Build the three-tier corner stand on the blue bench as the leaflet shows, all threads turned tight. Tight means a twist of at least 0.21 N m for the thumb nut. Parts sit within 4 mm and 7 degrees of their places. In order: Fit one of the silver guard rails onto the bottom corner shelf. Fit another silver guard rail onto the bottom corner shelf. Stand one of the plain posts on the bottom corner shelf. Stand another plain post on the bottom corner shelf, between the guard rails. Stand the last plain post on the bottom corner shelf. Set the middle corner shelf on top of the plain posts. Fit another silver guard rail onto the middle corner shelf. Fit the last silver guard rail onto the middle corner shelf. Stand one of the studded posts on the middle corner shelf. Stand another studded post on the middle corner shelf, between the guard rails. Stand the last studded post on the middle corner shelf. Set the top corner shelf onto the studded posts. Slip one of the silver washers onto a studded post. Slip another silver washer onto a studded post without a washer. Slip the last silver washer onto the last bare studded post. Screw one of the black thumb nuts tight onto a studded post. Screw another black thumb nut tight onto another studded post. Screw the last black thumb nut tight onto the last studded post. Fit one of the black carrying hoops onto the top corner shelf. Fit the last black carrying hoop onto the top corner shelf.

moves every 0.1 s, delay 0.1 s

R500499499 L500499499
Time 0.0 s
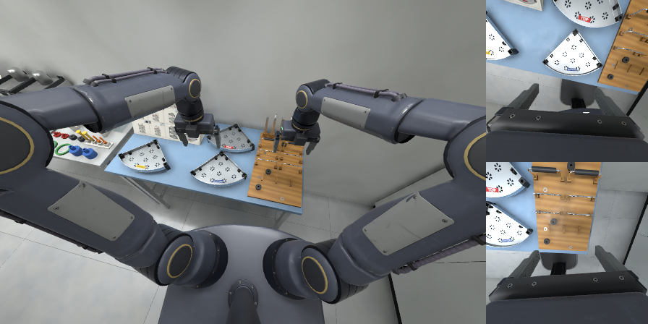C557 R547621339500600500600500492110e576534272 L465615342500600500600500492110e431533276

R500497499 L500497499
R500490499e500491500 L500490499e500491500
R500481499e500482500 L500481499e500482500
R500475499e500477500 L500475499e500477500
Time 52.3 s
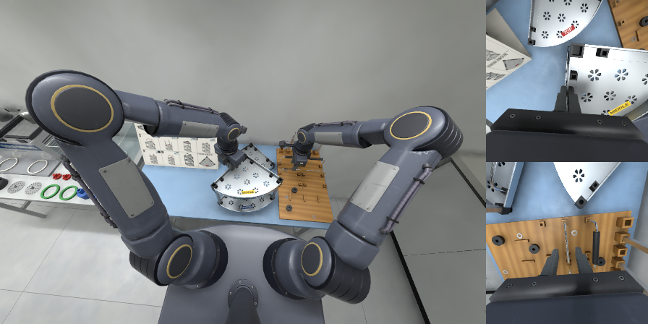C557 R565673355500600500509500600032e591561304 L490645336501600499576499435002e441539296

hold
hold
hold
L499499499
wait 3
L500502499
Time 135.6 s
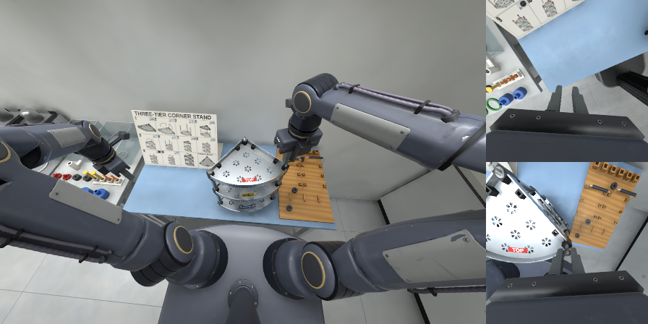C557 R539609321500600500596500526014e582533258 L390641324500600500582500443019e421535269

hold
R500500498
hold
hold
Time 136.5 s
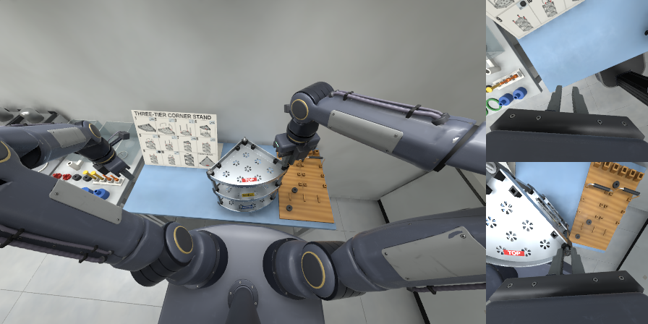C557 R538613320500600500596500526014e582533259 L390641324500600500582500443019e421535269

R501509499
R500506499
hold
hold
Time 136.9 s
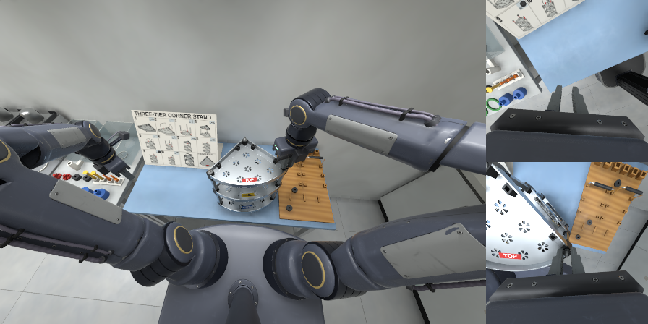C557 R538616321500600500596500526014e582533260 L390641324500600500582500443019e420535269

hold
hold
R501499498500500500510
R501499498500500500508
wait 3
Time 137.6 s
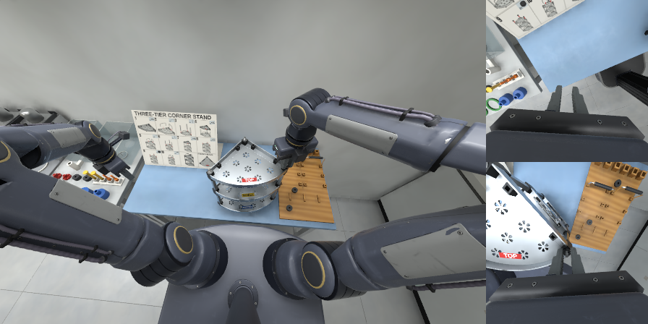C557 R538616320500600500596500526018e582533260 L390641324500600500582500443019e421535269

hold
R501492499
R501477499
R504470496501494501500
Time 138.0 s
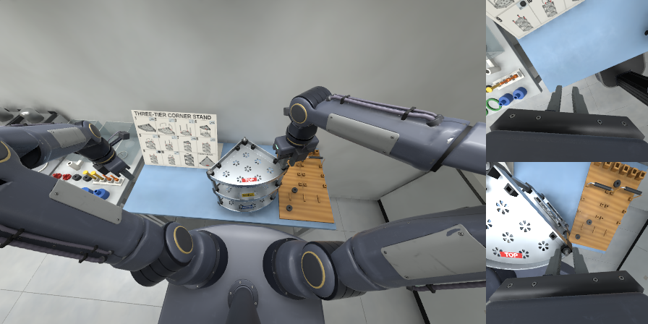C557 R539613320500600500596500526022e582533260 L390641324500600500582500443019e420535269

R510476492500485500500
R518490488500477500515
R522503485500470500500
R525515482500465500500
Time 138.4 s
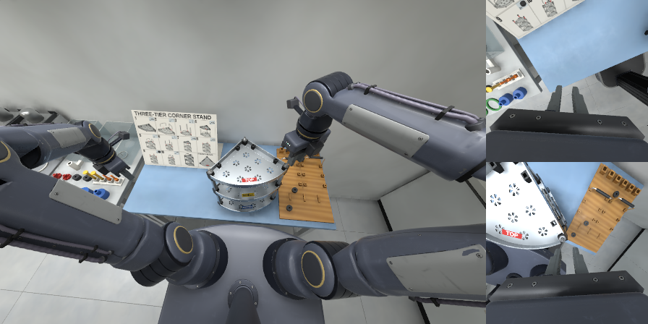C557 R543606317500600500587500549022e583533252 L390641324500600500582500443019e421535269

R525525482500463500500
R523536484500467500500
R519548486500473499500
R515556490500480499500
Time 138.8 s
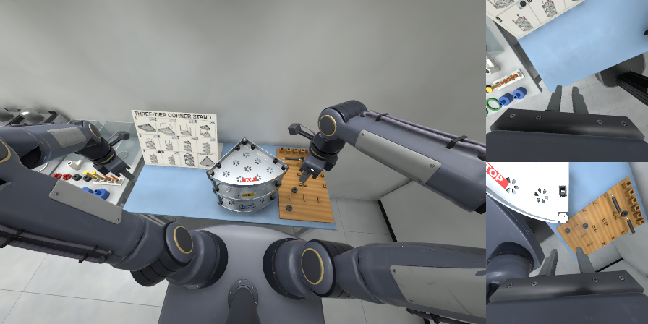C557 R553618311499600500554500584037e583533243 L390641324500600500582500443019e420535269

R510560493500486500500
R506559495500492500500
R503559497500495500500
R502559498
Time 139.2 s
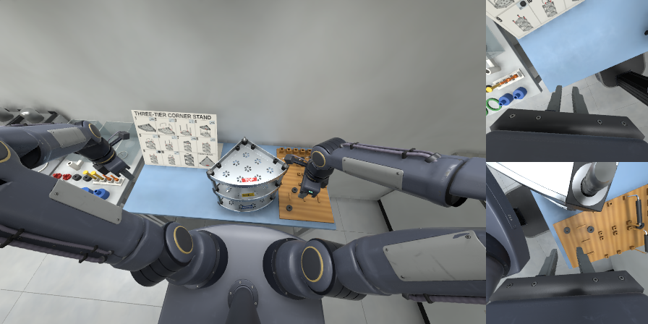C557 R557644308500600499537501593037e584533254 L390641324500600500582500443019e420535269

R500559499
R500558500
R500556500
R500549499e481525558
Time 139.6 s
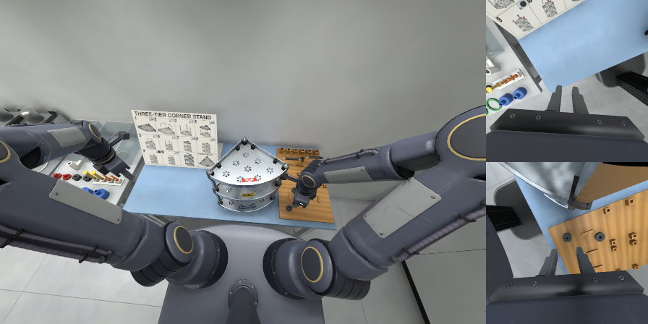C557 R557669308500600499536501593037e585540280 L390641324500600500582500443019e420535269

R500537499e477521544
R500522499e480513528
R500509500e489505512
Re497501503
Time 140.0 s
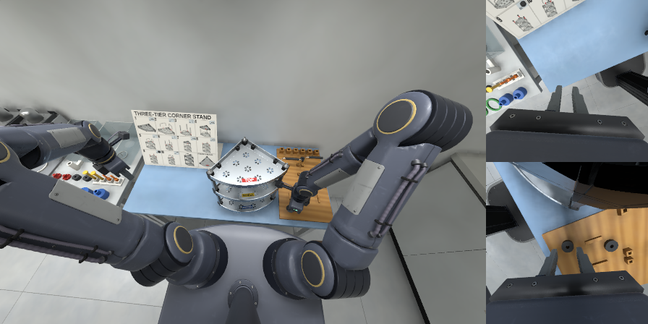C557 R557683307500600499536501593037e577549299 L390641324500600500582500443019e421535269

hold
hold
hold
R501510500
R501520500e476514524
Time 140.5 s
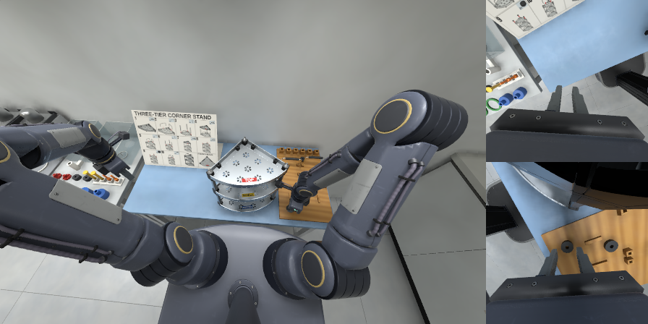C557 R557684308500600500536500593037e576549300 L390641324500600500582500443019e420535269

R500522499500499500500e484518524
R500516498
R501509498501500500463
hold
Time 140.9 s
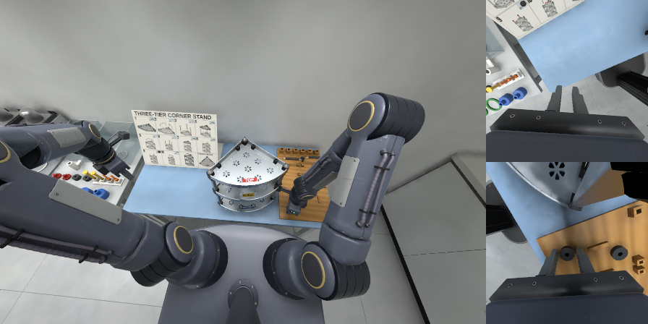C557 R557692308500600500535500594037e571555309 L390641324500600500582500443019e421535269

R500500499
hold
hold
hold
R501494499
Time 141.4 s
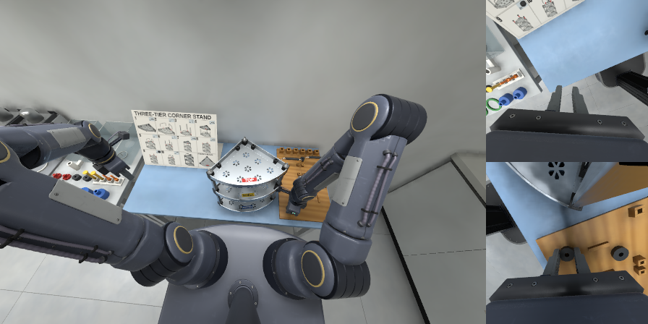C557 R557692308500600500535500594027e573557309 L390641324500600500582500443019e421535269

R501483500e485481486
R500474500e500476475
R499466499e527476462
R501453499e542472443
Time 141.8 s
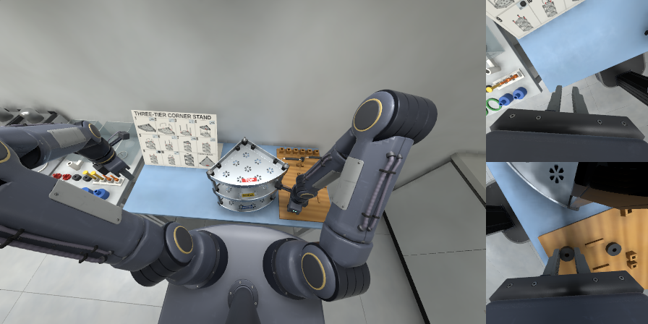C557 R557686308500600501535499594027e571550303 L390641324500600500582500443019e421535269

R501442498
R501438497
R500438498
R500436499
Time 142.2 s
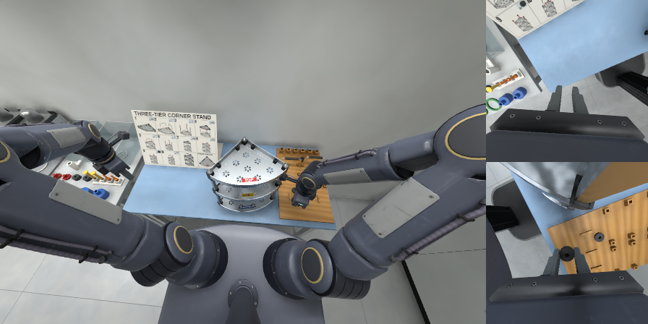C557 R557663308500600501535499594027e584538276 L390641324500600500582500443019e420535269

R500438499
R500437500
R500436500
R501437500
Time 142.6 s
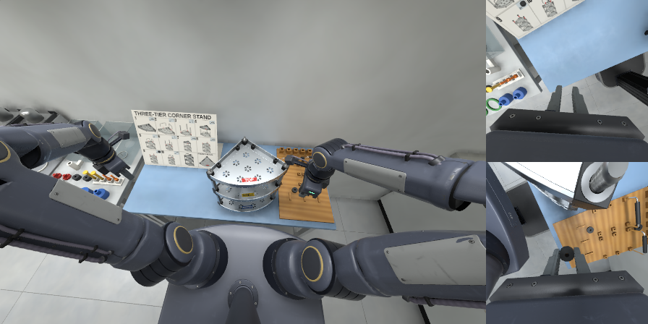C557 R557637308500600501535499594027e583533249 L390641324500600500582500443019e420535269

R497438500499497500500
R489441500499491500500
R478449502500482499500
R466463503500472499500
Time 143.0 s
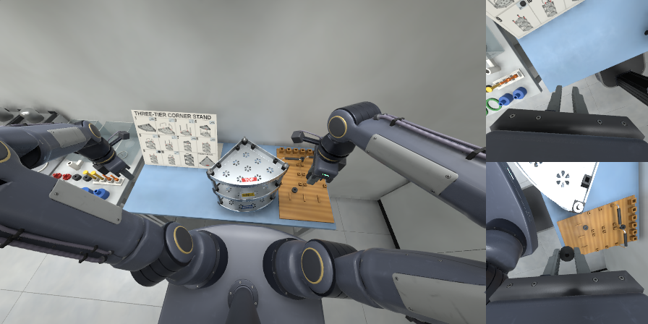C557 R554611308499600500529500596027e582533237 L390641324500600500582500443019e420535269

R457477504500465500500
R453488504500463500500
R454495504500463500500
R453497504500463500500
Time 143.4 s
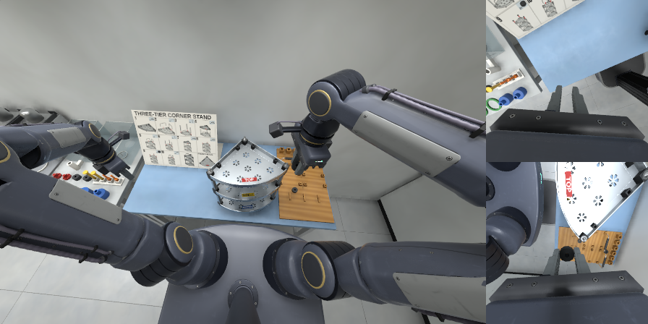C557 R538600309500600500484500599027e583533246 L390641324500600500582500443019e421535269

R454498503500463501500
R454498503500463501500
R454498503500463500500
R454498503501463500500
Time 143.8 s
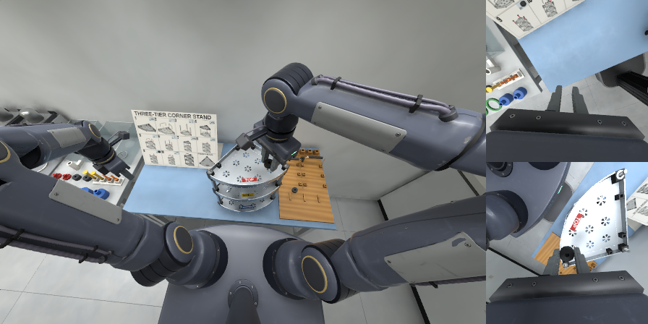C557 R518599311500600499434500576027e579533263 L390641324500600500582500443019e421535269

R454498502500464501500
R454497502500463501500
R454497503500463501500
R454498503501463501500
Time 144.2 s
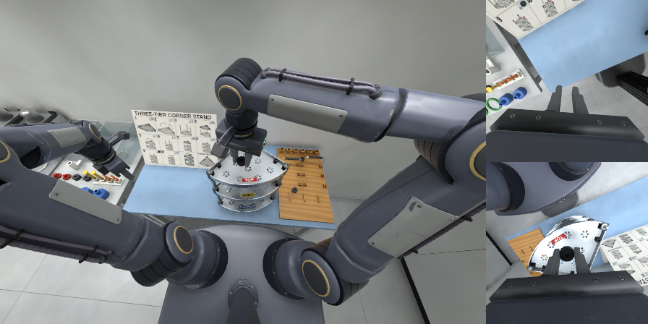C557 R499598313500600499405501531027e569535280 L390641324500600500582500443019e421535269

R457500502501465501500
R461502502500468500500
R469506501500474500500
R482512500500485501500
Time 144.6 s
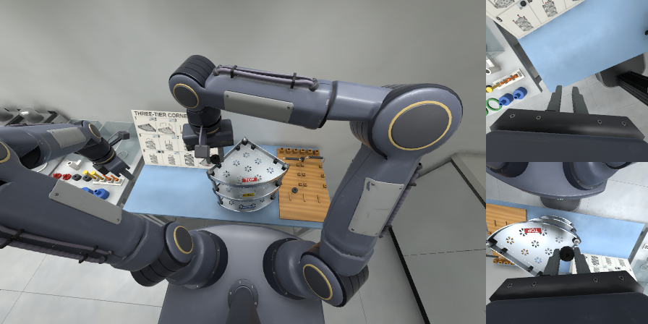C557 R480598314500600499402500480027e555541294 L390641324500600500582500443019e421535269

R494513499501494501500
R500507499
hold
R501499499500500500500
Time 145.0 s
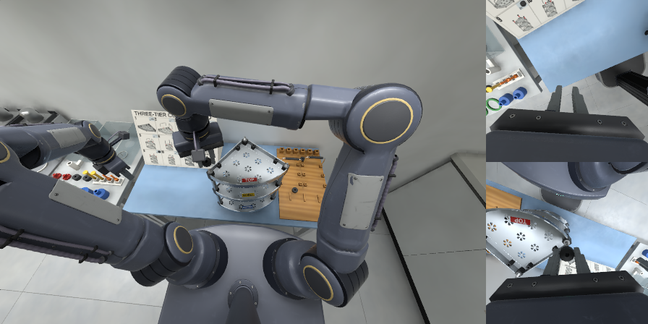C557 R475602315500600500406500466027e551543297 L391641324500600500582500443019e421535269

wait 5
R502500498
hold
hold
R501499499
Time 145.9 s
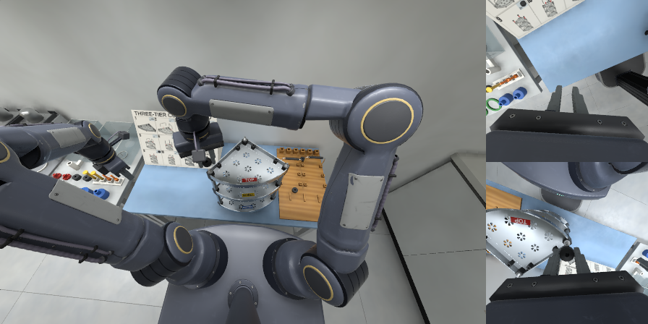C557 R475603315500600500406500466027e551543297 L390641324500600500582500443019e421535269

R501500499
R501508500
R501517500
R500518500
R501513500
